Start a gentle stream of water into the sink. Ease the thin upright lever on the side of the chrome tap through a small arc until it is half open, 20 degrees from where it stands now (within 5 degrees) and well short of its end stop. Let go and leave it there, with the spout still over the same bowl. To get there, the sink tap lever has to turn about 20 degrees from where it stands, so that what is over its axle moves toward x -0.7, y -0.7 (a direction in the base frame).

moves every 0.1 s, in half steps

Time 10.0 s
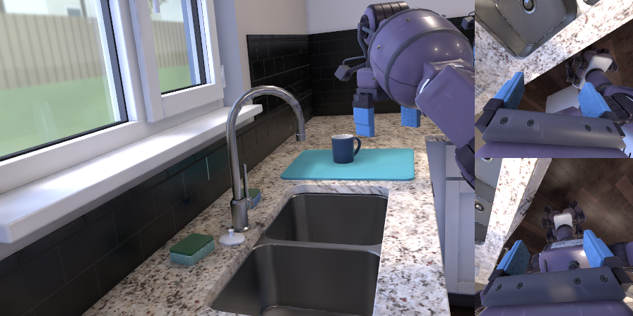C513 R656524517500600500591500542094e728501559 L567542443500600500591500541094e577536367

L500500500500500500495
L494506509505498504500
L485516526509496508488
L474528546516492515500
L465538563523490521484e476526518
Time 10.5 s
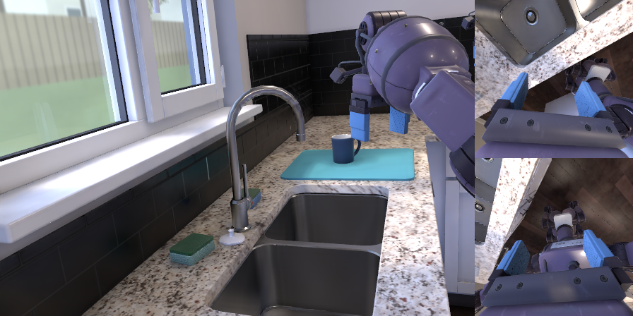C513 R656524518500600500591500542094e728501559 L563546449492599508590503544076e575537368

L460542571526488525500e471534521
L457544576529488526493e473532520
L457544576529488526500e477524519
L457542574529488526493e475532521
L457542574527488527500e475528523
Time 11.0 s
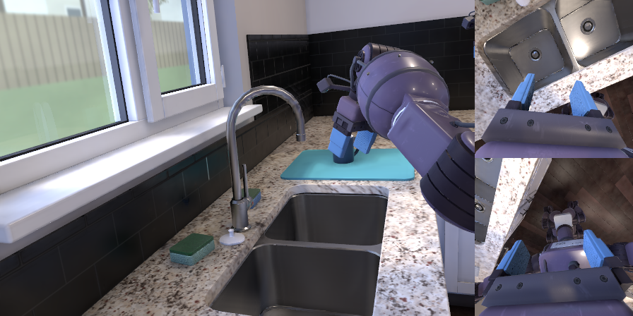C513 R657524517500600500591500542094e728501558 L553556468470591529583511555062e569544373

L454542576528488524493
L453538574529488526500
L453536571529486526493
L452536573529486526500
L450536574527488527493
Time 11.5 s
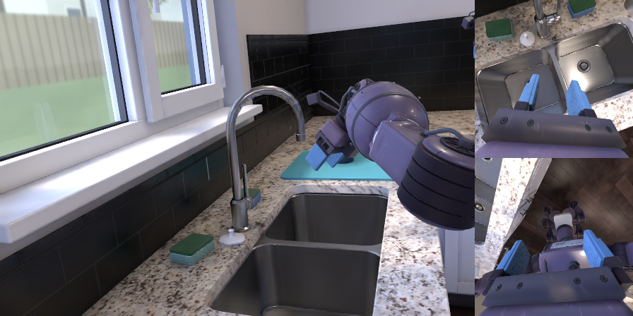C513 R656524517500600500591500542094e729501558 L541566486448573544573513567042e564546380

L448534571527488527500
L446530569529488526496e479488545
L445528570529488526500e476486552
L442528570529488526500e475488561
L441522568529488526500
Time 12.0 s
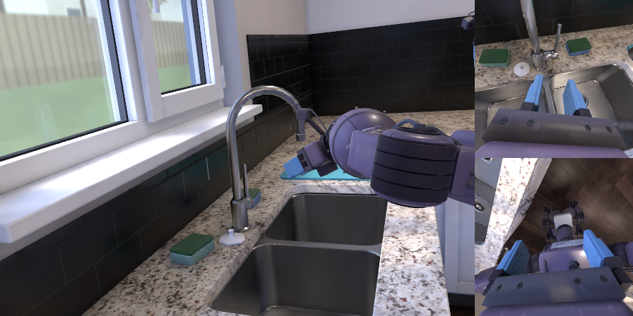C513 R656524518500600500591500542094e728501559 L527573504429548552563511577037e558544392

L437518563529488526500
L438514558525488524500
L442510550523490521500
L451504538515492514500
L460502530
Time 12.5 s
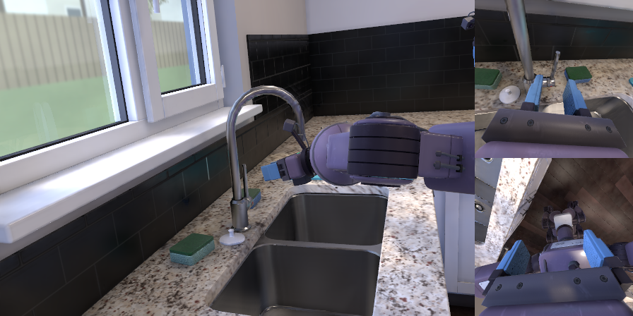C513 R656524518500600500591500542094e728501559 L513576517419526552555506583037e553542408

L474500519
hold
L497500500
L499500498
hold
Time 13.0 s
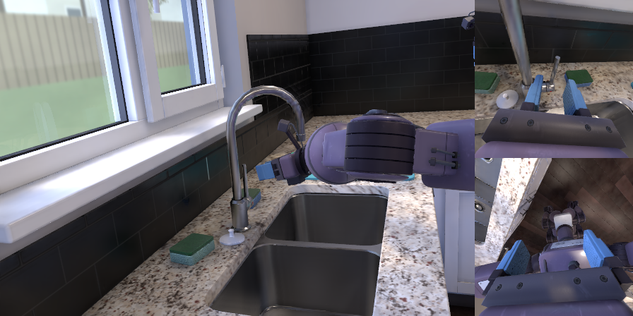C513 R656524517500600500591500542094e728501559 L511576518419526552555506583037e552541411

L497500502
L484502512
L469502522
L456504532
L453502534
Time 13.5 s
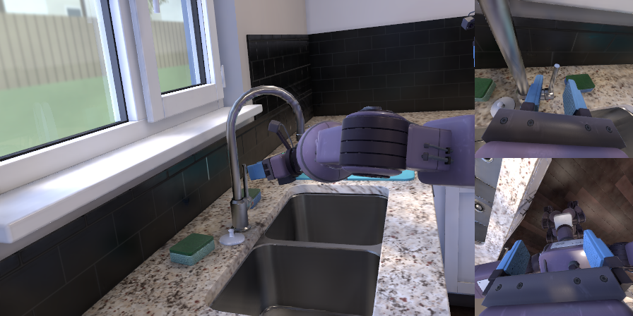C513 R656524518500600500591500542094e728501559 L504577523419526552555506583037e551540415

L456502532
L463500524500500500491
L474500519
L481500511
hold
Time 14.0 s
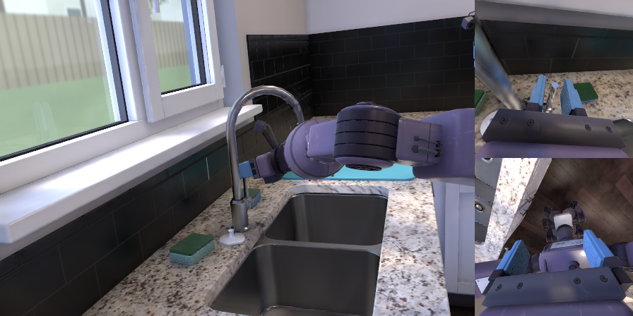C513 R656524518500600500591500542094e728501559 L497577528419526552555506583028e551539423

L496502501
L500500500500500500472
hold
hold
L500500500
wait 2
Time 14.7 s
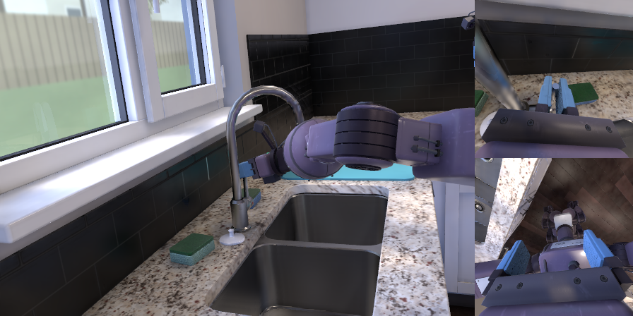C513 R656524517500600500591500542094e728501559 L496577528419526552555506583011e551539423

L504500499502500506500
L508500497504500512500
L514498495507500520500
L516498495508500524500
L518500494509500526500
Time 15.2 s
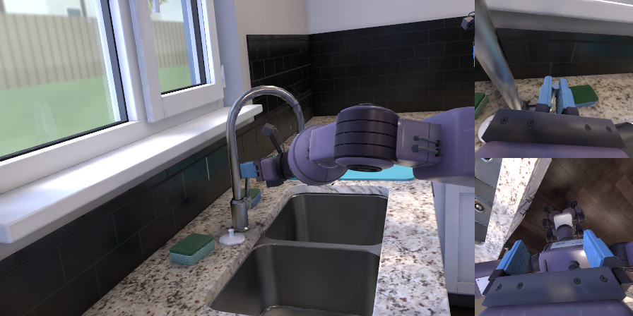C513 R656524518500600500591500542094e728501559 L499577527416513553554509584011e551540423

L520500493507500527500
L520502493507502527500
L520502493509502526500
L516502495507500522500
L513502498505500516500
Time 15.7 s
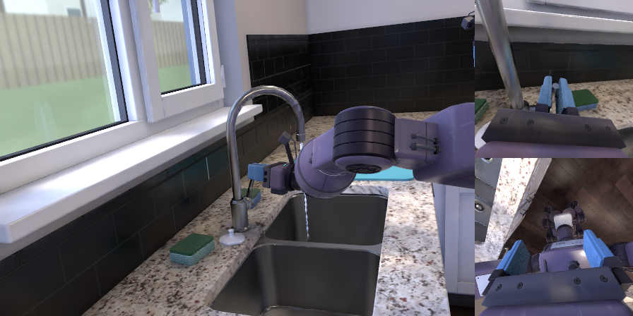C513 R656524517500600500591500542094e728501559 L503577526416492553552513584011e550540424

hold
L504500499
hold
hold
L500500500500500500500
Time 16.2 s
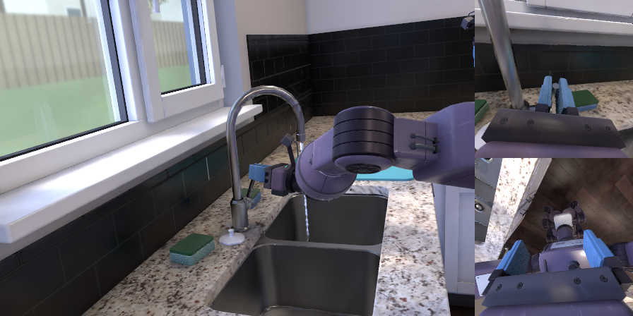C513 R656524517500600500591500542094e728501559 L504577526416490553552513584011e550541425

hold
hold
hold
L500500500500500500526
hold
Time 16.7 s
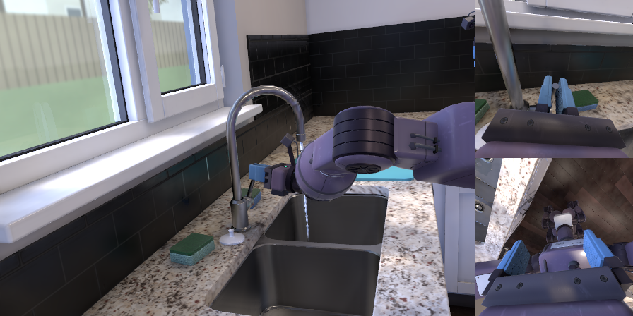C513 R656524517500600500591500542094e728501559 L504577526416490553552513584011e550541425

hold
hold
hold
hold
hold
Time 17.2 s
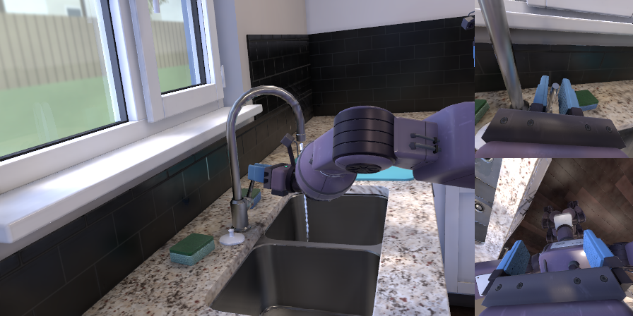C513 R656524518500600500591500542094e728501559 L504577526416490553552513584028e550541425

hold
hold
hold
L503500498
L516500491498498501500
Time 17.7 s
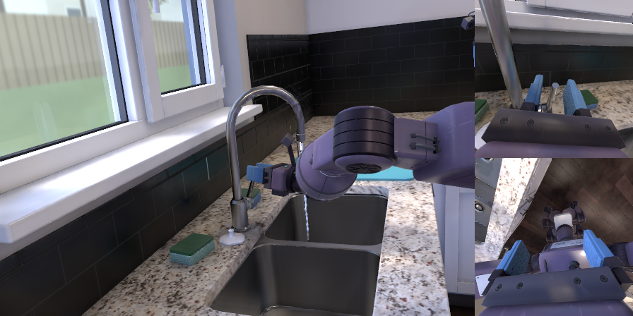C513 R656524518500600500591500542094e728501559 L504577525416490553552513584037e550541425

L530500480
L548498470
L560498461
L573494451
L581488445
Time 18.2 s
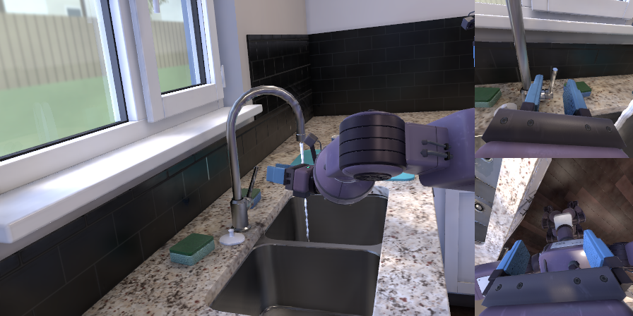C513 R656524518500600500591500542094e728501559 L518576516416490553551514585037e551541416

L585476443
L580468446
L565462457
L546466469
L524480485
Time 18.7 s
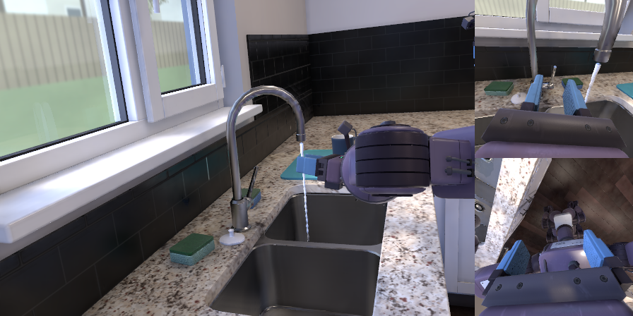C513 R656524517500600500591500542094e728501559 L535569505416490553551514585037e554544402

hold
hold
hold
L500498500
hold
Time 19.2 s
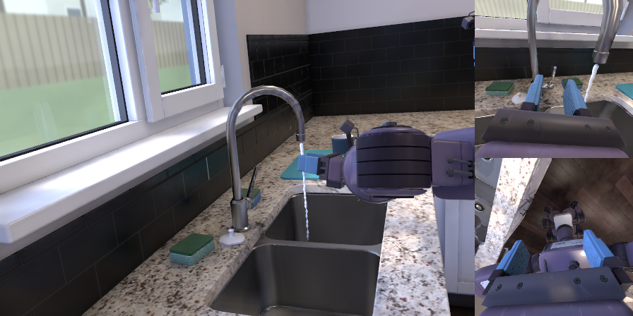C513 R656524517500600500591500542094e728501559 L535568505416490553551514585037e554544401

hold
hold
hold
hold
hold
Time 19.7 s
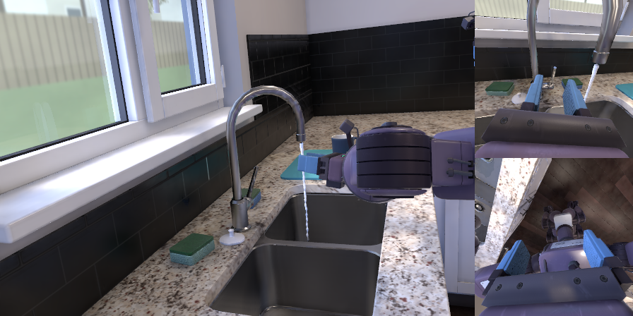C513 R656524517500600500591500542094e728501559 L535568505416490553551514585037e554544401

hold
hold
hold
hold
hold
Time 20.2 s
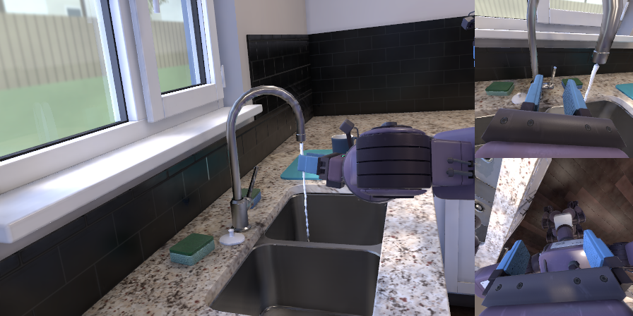C513 R656524517500600500591500542094e728501559 L535568505416490553551514585037e554544401

done
